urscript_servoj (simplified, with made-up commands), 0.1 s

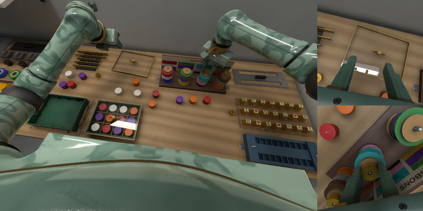R joints 78 26 -81 74 108 -105 112, 551 -161 110, -1 1 -100, 52 85 0, 28. L joints 43 39 -31 107 67 -104 -113, 574 273 181, 57 -1 -82, 0 -100 1, 47. Torso joints 353. Base. Camera 122 9 568, 43 6 -90, 14 -99 0
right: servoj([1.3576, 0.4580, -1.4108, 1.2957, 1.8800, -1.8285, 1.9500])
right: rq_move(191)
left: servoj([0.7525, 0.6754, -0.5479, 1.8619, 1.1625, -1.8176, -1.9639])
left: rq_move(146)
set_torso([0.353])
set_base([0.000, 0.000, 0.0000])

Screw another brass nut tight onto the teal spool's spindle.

right: servoj([1.3632, 0.4623, -1.4196, 1.3017, 1.8843, -1.8214, 2.0461])
right: rq_move(215)
left: servoj([0.7524, 0.6755, -0.5477, 1.8628, 1.1629, -1.8183, -1.9633])
set_base([0.000, 0.000, -0.0003])
